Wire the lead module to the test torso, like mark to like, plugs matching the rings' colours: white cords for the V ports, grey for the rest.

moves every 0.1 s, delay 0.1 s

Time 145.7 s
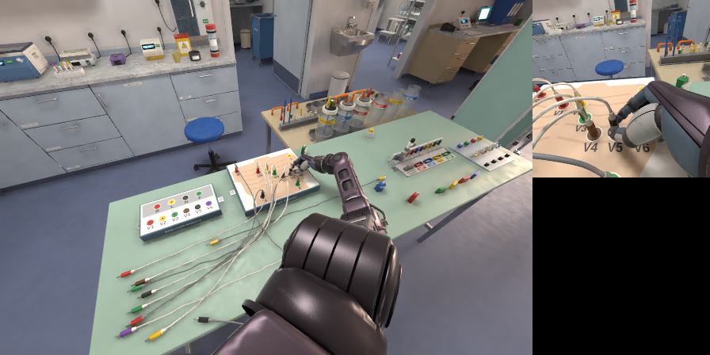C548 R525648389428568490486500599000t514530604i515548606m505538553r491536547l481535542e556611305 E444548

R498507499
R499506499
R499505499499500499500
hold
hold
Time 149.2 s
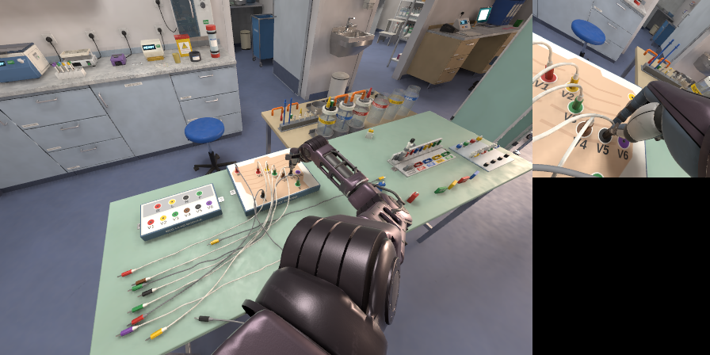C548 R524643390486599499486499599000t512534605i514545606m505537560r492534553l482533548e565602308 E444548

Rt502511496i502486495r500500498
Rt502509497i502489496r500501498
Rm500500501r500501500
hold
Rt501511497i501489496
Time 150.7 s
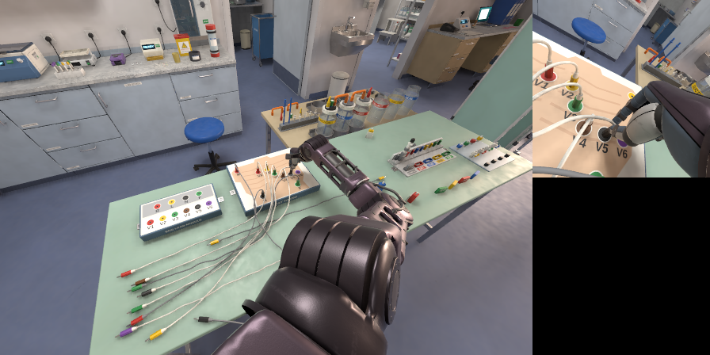C548 R524643389486599498486501599000t513530604i515548605m506537561r492534554l482533547e565601307 E444548

Rt500497500i499503500l500500501
Rt500500501i499500501l501500501
R501495500t500501500i500499501l501500501
R504488500
R504478500501499498500l500500501e508489502
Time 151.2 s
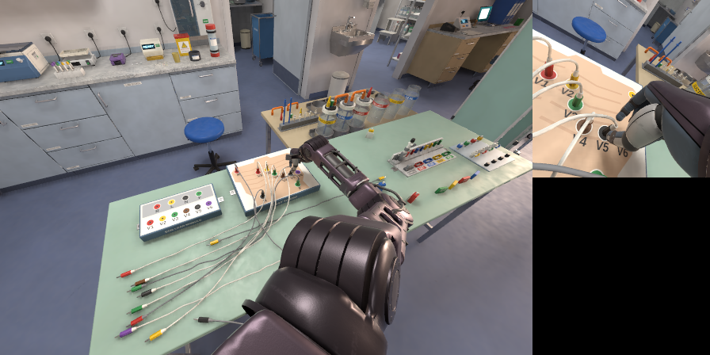C548 R525643389486599497486501599009t512524605i513555605m506537562r491534555l482533549e565601307 E444548

R502470498503499496500e509486503
R510470492505498493500
R525477484507497490500
R536487475508497488500
R539496469508496486500
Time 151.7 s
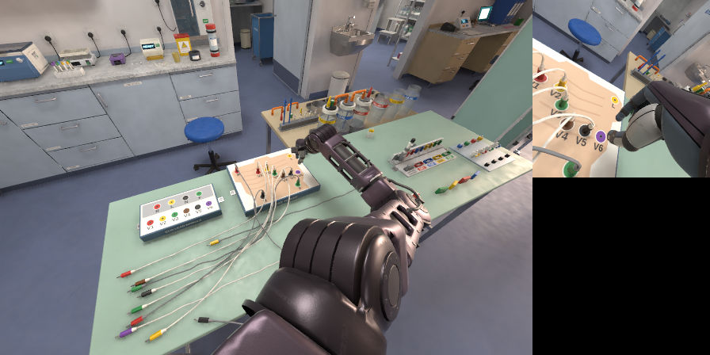C548 R532629386496600504483495598008t512525604i513554606m506537562r491534555l482533549e572596303 E444548

R538501464507496486500
R535503462506496486500e514507451
R533505460506496485500e511506449
R531506459505496485500e512497449
R529509458503496485500
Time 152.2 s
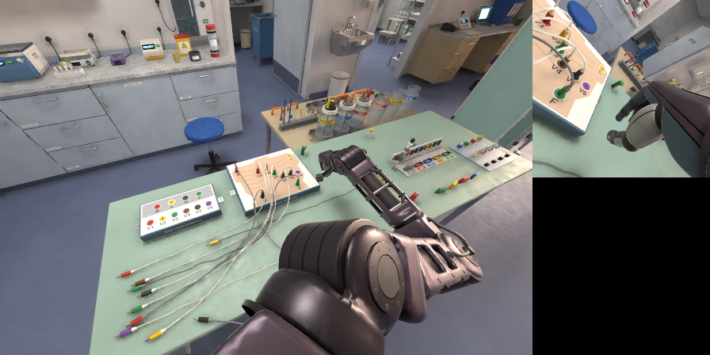C548 R552629368521596519473487596008t512525604i513554606m506537562r491534555l482533550e580599278 E444548

R528512458503496485500
R525518459502497485500
R523524459502498485500
R520528462501498484500
R516530465500498484500
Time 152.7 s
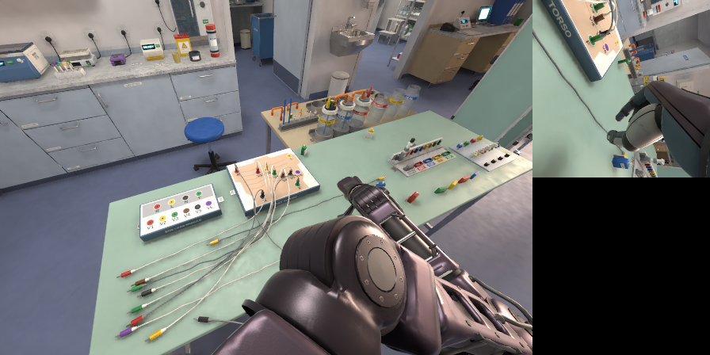C548 R570639344547584526464491593008t512525604i513554606m506537562r491534555l482533550e579598246 E444548

R513530469500499485500
R510525475500500486500
R506517484500500490500
R501507493
hold
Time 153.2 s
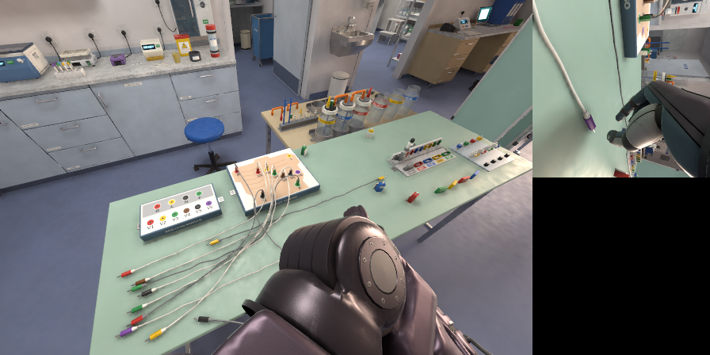C548 R576650331565571527461500592008t512525604i513554606m506537562r491534555l482533550e571603234 E444548

R499500500
hold
R500507500500499500500e503499503
R502519501500497500500e502501504
R503522501500497500500e499503505
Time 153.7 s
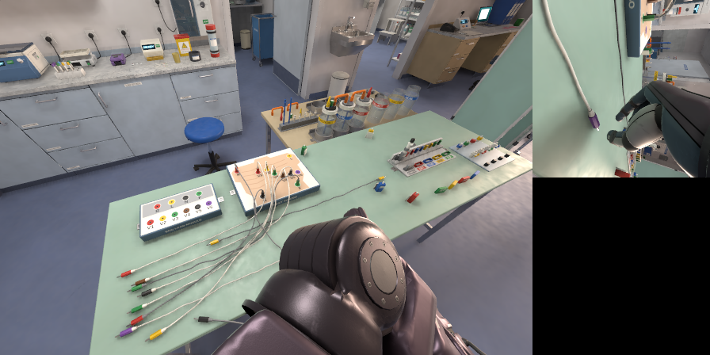C548 R577652331565571528460500592008t512525604i513554606m506537562r491534555l482533550e571603234 E444548

R500518501500498500500e499504504
R498511500e499503503
hold
hold
Ri500498500
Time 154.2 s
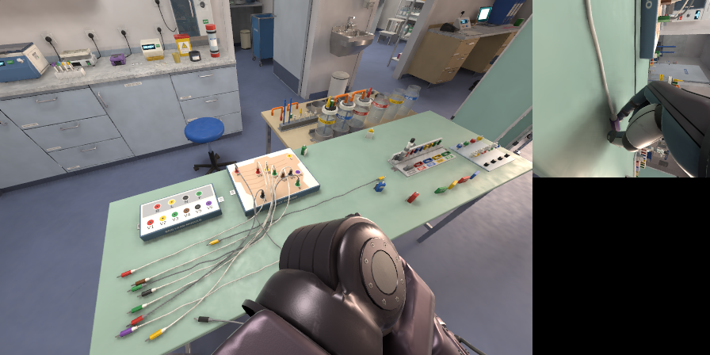C548 R577660331564571530457500590008t512525604i513554606m506537562r491534555l482533550e570605236 E444548

Rt501504500i501494500
hold
Ri501493499
Rt500504500i501491499
Rt500504500
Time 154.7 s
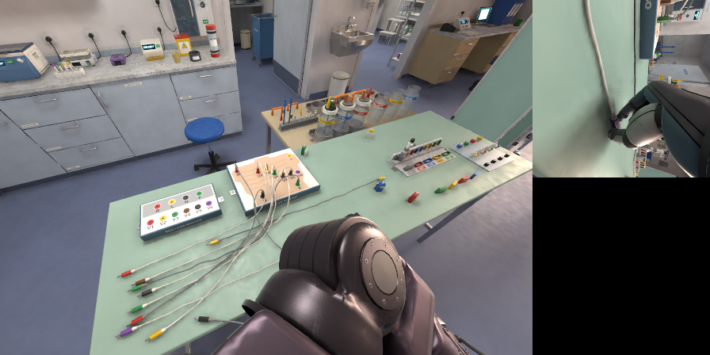C548 R577660331564571530457500590004t513528604i513551606m506537562r491534555l482533550e570605236 E444548

Rt500502499i501495498
Rt501506498i502491497m500500499r500500499l500500499
Rt501510496i502487495m500500497r500500497l501500498
R500498499
R500492499t501510497m500500497l501501498
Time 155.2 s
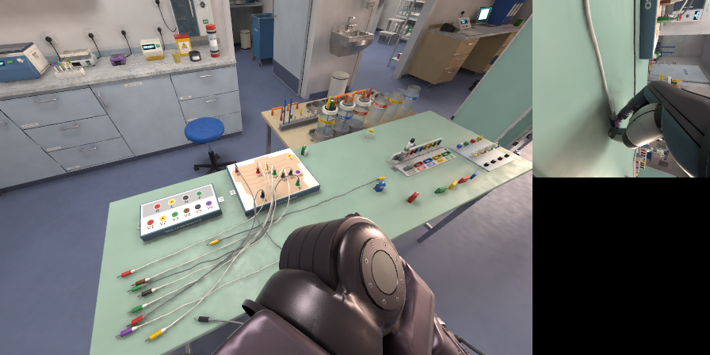C548 R577660331564571530457500590001t513529604i513549606m506537560r491534554l482533548e570605236 E444548

R500483499t501509498i502489497m500500497r500500498l500500498
R499477499t500506499i501493498r500500498
R498481499t501505499i501494498m500500497r500500498l500500498
R498490500r500501498
Ri501495498m500500499r500501499
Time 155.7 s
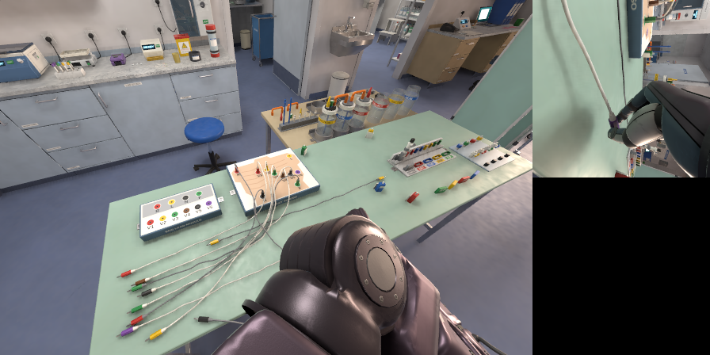C548 R577652331564571530458500591002t513528605i513548606m506537556r492533551l482534545e574600235 E444548

Rt500506498m500500501
hold
R498496503501499503500t500510497i501490497m499500500
R496490509501498509500i502489496m500500498r500501499l500501499
R493484515501498514500t501511496r500501498
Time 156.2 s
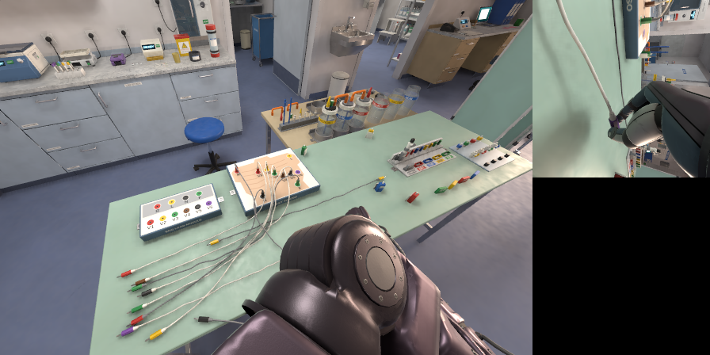C548 R577650332561573531457498590002t513529604i513549606m505537556r492534550l482534545e575599236 E444548

R491480519502498517500i502489496m500500498
R490477522503498518500m500500498r500501498l500501499e515485517
R489476523502499518500e510492517
R488477524501500518500e508496519
R486479526501501519500e507498522
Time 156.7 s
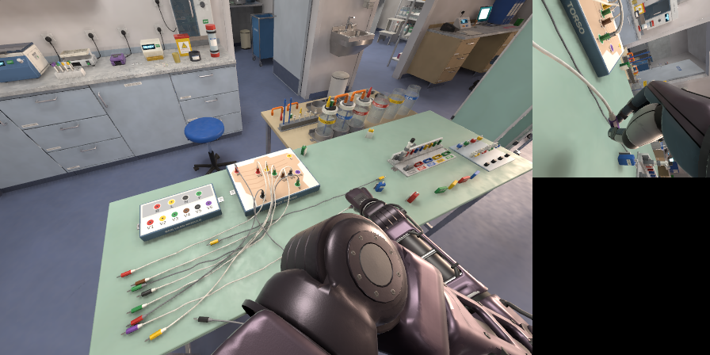C548 R572639343534587535458481589001t513529604i514548606m505537553r492536548l482535543e583590244 E444548

R485482527501502519500e504503524
R484485528500502518500e499512525
R484488529499502518500e494520526
R483490529498503518500e489524528
R481492529497503518500e486525530
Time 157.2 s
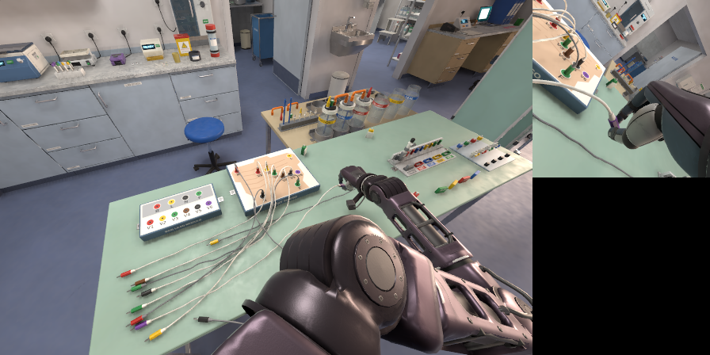C548 R563631359503594533470469590001t513529604i514548606m505537553r492536548l482535543e584595257 E444548

R480495529497503517500e488519532
R480496529496504517500e492511534
R480496529494504517500e493505535
R480497528493503517500
R479498528493502517500
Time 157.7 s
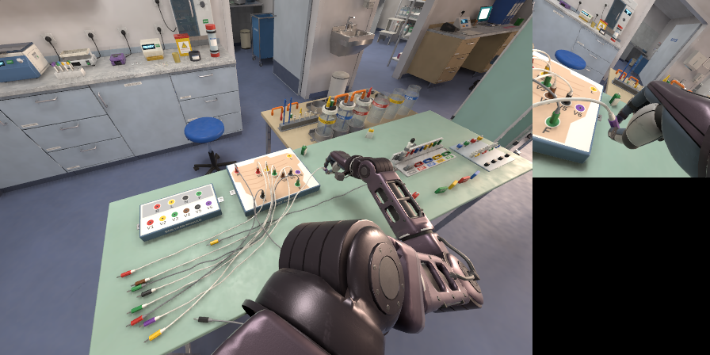C548 R552629374474593526486470594002t513529604i514548606m505537553r492536548l482535543e578603274 E444548

R478498527492502516500
R476498526491502516500
R475500525491501516500t502511497m500501499r500501499
R474504523491500515500
R478510518490499515500
